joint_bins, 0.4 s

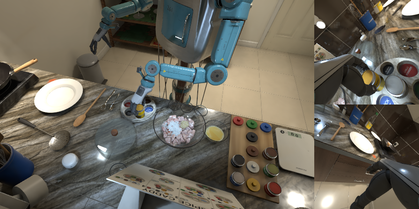R joints -13 41 6 109 35 -58 9, 382 -405 103, 0 0 -100, 100 0 0, 96, tips 15 -12 123, 21 106 124, 4 106 125. L joints 21 18 -44 97 -6 -81 62, 461 147 80, 0 0 -100, -95 -31 0, 43, tips 15 -18 124, 24 -76 125, 7 -76 125. Torso joints 496. Base. Camera 728 645 796, -38 -50 -78, -79 61 -1

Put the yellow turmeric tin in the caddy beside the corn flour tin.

128 128 128 128 128 128 128 255 128 128 128 128 128 128 128 128 128 124 124 126 107 121 148 134 74 127 128 128 129 128 128 127 128 128 128 128 128 128
